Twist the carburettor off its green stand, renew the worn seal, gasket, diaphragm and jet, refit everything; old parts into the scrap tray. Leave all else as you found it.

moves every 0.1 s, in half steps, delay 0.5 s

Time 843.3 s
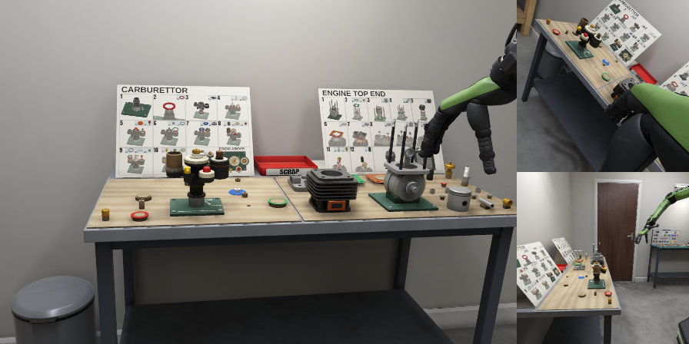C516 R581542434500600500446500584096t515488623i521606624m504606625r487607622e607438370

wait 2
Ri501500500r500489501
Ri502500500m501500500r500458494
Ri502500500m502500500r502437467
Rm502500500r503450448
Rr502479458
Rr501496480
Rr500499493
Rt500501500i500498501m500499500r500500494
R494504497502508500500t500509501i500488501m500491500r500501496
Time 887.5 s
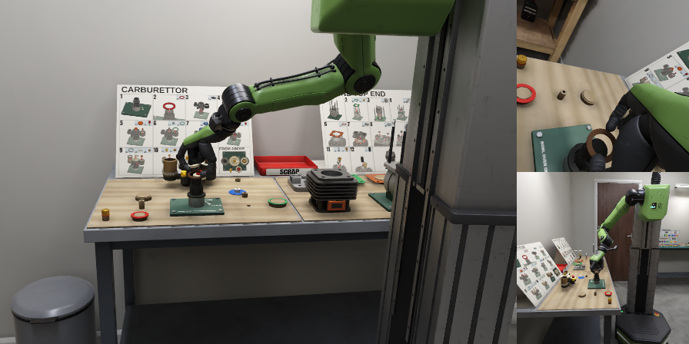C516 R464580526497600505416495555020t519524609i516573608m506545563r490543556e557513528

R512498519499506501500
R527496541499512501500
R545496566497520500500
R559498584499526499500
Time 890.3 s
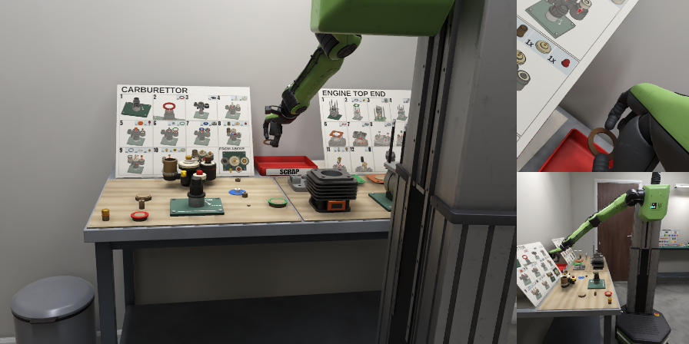C516 R512582629489597521471477593019t516526606i518575608m506545563r490543556e548495544

hold
hold
R499502499
R499512499e501510501
R500528500e503526503
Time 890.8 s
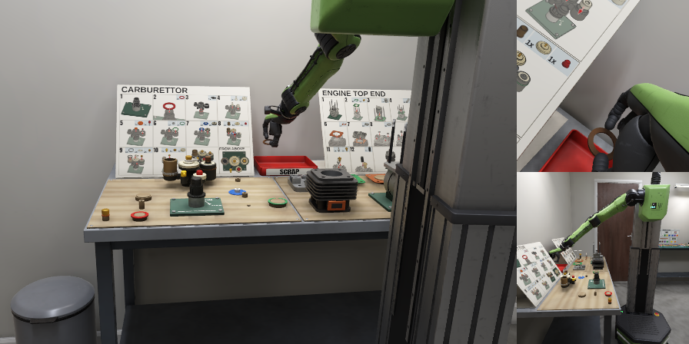C516 R512582629489597521471477593019t518526606i518575608m506545563r490543556e548495544

R500542500e501542501
R500550500e496552496
R500552500e490556493
R500546500e494550495
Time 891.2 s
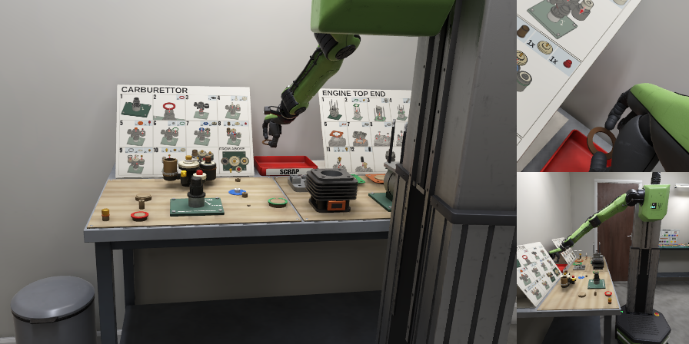C516 R512583629489597521471476593019t519526606i518575608m506545563r490543556e547497544

R500540500e500542500
R500530500e507528507
R500516500e510512510
hold
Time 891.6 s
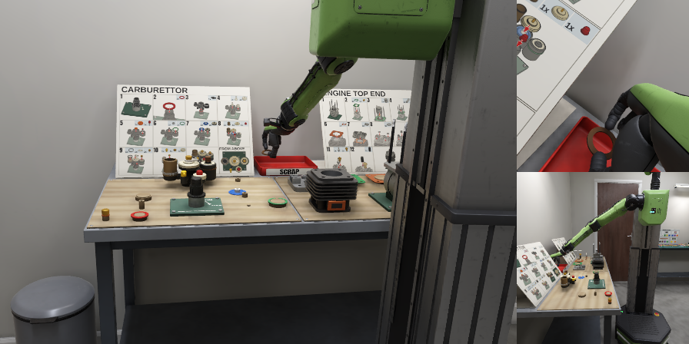C516 R512594629489597521471476593019t519526606i518575608m506545563r490543556e547508544

hold
hold
hold
Rt501526487i504470483
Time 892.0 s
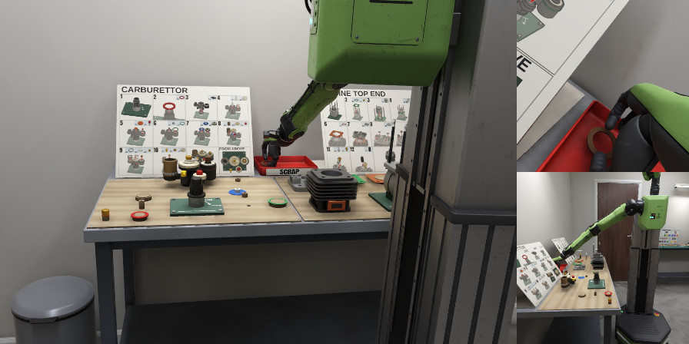C516 R512600629489597521471477593019t519526606i518575608m506545563r490543556e548514544

Rt500512495i501485494
Rt500499500i500501500
Rt500499500i500502500
Rt500497500i500504500
Rt499494500i499506502m500500501r500499501
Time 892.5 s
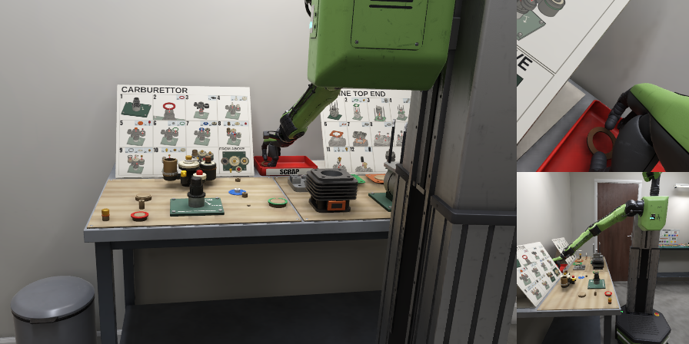C516 R512600629489597521471477593019t519526606i518575608m506545563r490543556e548514544

Rt498490502i498504502m500499505r500498505
Rt497492502m500500506r500497506
Rt498495502m500500506r500498506
Ri499500500m500500506r500499505
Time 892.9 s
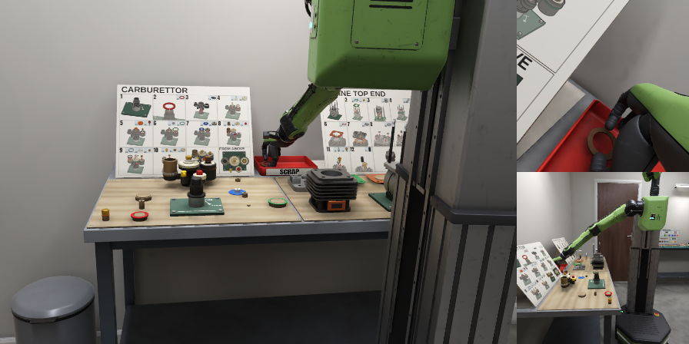C516 R512600629489597521471477593021t519524607i518576608m506545563r490543556e548514544

Rm500499505r500500504
hold
hold
R500498500m500500501
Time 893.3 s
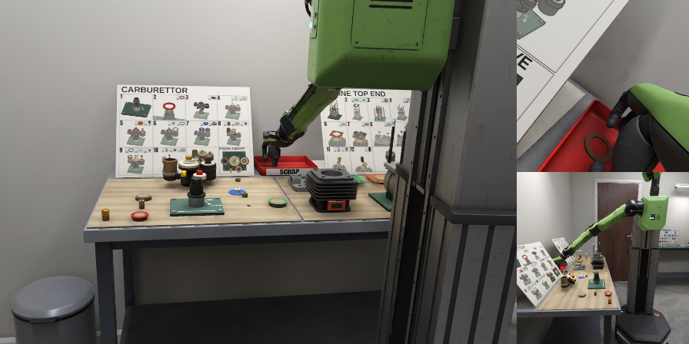C516 R512600629489597521471477593032t516515608i516580610m506544568r490541561e548514544

R500486500t499499500e500488500
R500470500e500470500
R501456499e503456503
R500448497e506444505
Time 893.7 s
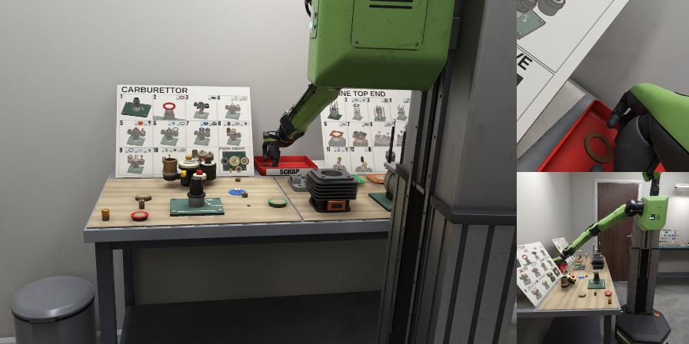C516 R512600629489597521471477593033t516514609i515580610m506544574r490540566e548514544

R499446499e506442505
R499454499e503452503
R501460499e501458501
R501468499e497470494
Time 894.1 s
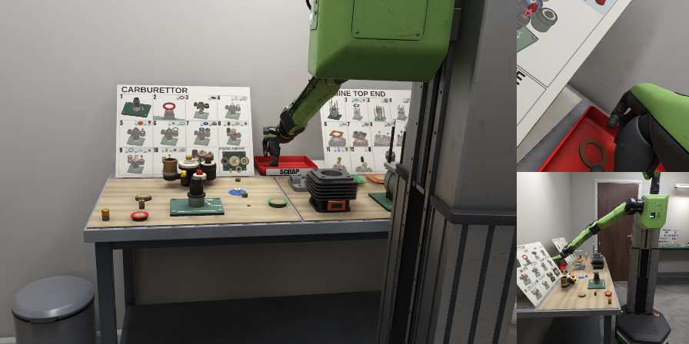C516 R512595629489597521471477593033t515514609i515580610m506544574r490540566e548508545

R501482499e491486492
hold
hold
hold
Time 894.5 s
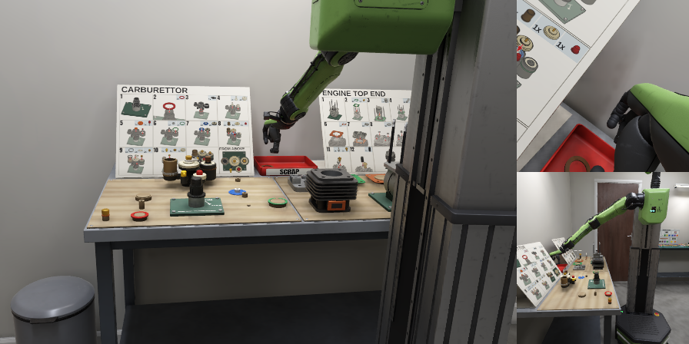C516 R512584629489597521471477593033t515514609i515580610m506544574r490540566e549497546

hold
R501496479500504494500
R501494452498510490500
R503492426500512489500
